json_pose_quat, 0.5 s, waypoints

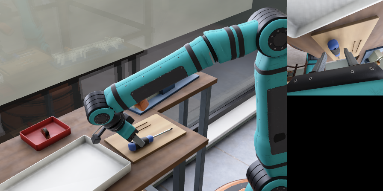R 363 395 56, 2 -59 -81, 100 4 0, 55. Camera -470 968 817, 70 -51 -50, -60 -80 -1
{"arm": {"position": [0.363, 0.395, 0.056], "rotation": [0.225, 0.657, 0.686, -0.216], "gripper": 0.055}}

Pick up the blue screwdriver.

{"arm": {"position": [0.363, 0.392, 0.032], "rotation": [0.233, 0.654, 0.683, -0.225], "gripper": 0.015}}
